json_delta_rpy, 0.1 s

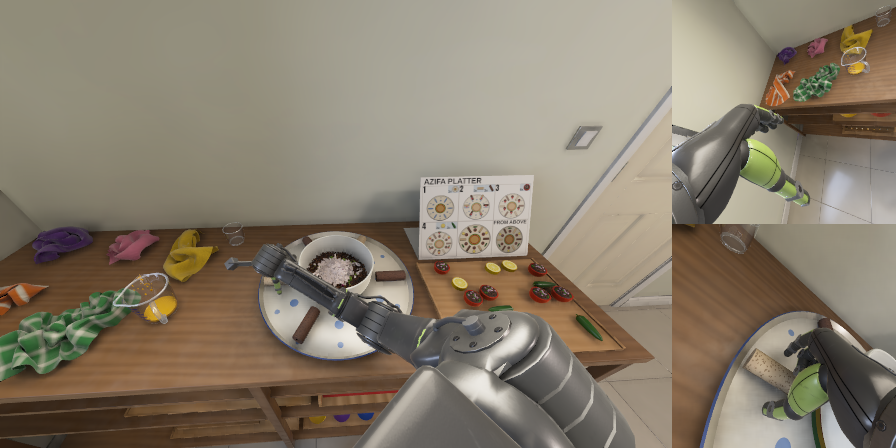R 565 -222 30, 0 0 -100, 80 -60 0, 50, tips 15 2 125, 15 91 125, 6 43 73, -10 41 64, -22 40 58. L 292 441 468, 0 0 -100, -100 0 0, 96, tips 15 12 123, 21 -106 124, 4 -106 125, -13 -107 122, -28 -104 102. Base. Head -40 37. Camera 88 -54 614, 61 -51 -60, -64 -77 0

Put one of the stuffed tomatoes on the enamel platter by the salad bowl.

{"right": {"position": {"x": -0.6, "y": 0.7, "z": 6.0}, "little": {"little_x": -0.4, "little_y": -1.1, "little_z": 1.5}}}
